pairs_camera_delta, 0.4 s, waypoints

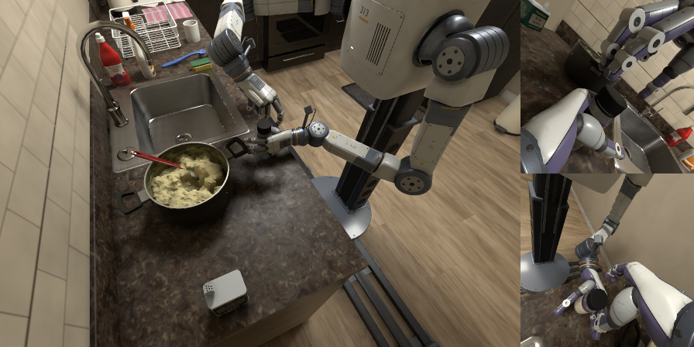R 13 -180 765, 2 61 79, 88 36 -30, 84, tips 15 -3 124, 24 96 126, 7 96 126, -10 40 66, -21 39 60. L -26 -140 852, -84 -33 44, 53 -65 54, 93, tips 15 7 124, 21 -101 126, 4 -101 125, -12 -102 122, -27 -97 106. Camera 648, -2 -61 -79

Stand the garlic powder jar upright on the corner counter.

R: position x=+0 y=-30 z=-40 rotation rx=+0.0 ry=+0.0 rz=+0.0 grip=+1 thumb thumb_x=+0 thumb_y=-1 thumb_z=+0 index index_x=+0 index_y=+0 index_z=+0 middle middle_x=+0 middle_y=+0 middle_z=+0 ring ring_x=+0 ring_y=+0 ring_z=+0 little little_x=+0 little_y=+0 little_z=+0 | L: position x=+0 y=+0 z=+0 grip=+1 thumb thumb_x=+0 thumb_y=+0 thumb_z=+0 index index_x=+0 index_y=+0 index_z=+0 middle middle_x=+0 middle_y=+0 middle_z=+0 ring ring_x=+0 ring_y=+0 ring_z=+0 little little_x=-1 little_y=-3 little_z=-2
